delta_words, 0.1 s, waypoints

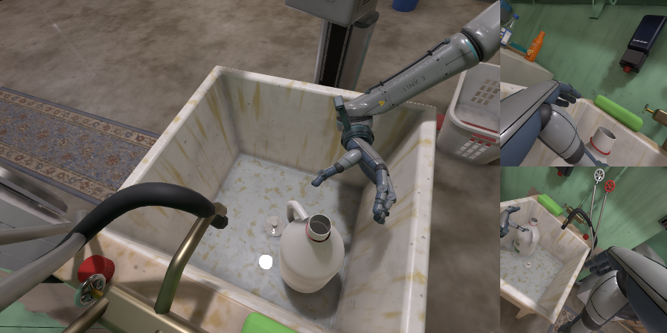R -53 114 642, 0 100 0, -38 0 -92, 93, tips 15 -10 122, 21 103 119, 4 105 123, -13 105 119, -28 101 98. L 135 427 208, -67 20 -72, -65 32 69, 93, tips 15 16 119, 21 -109 116, 4 -111 120, -13 -112 116, -28 -107 95. Camera 780, -8 83 55, 100 10 0

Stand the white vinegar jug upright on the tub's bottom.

done
